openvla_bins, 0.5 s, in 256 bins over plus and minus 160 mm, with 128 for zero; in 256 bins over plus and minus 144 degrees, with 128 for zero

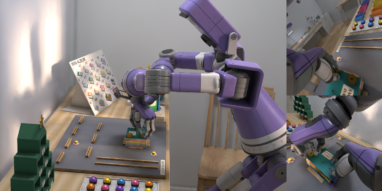R -10 134 1957, 3 100 -4, -96 2 -27, 14, tips 15 33 124, 23 61 125, 7 62 125, -10 41 66. L 1 161 1866, -6 96 28, -72 -23 65, 17, tips 15 -30 125, 24 -61 125, 6 -62 125, -10 -43 56. Base. Camera 763, 6 -96 -28

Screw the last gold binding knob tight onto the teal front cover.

128 128 128 128 128 128 42 128 128 128 128 128 128 128 128 128 128 128 128 128 128 129 131 80 114 60 127 131 128 128 126 128 128 127 128 128 128 128 128 128 128
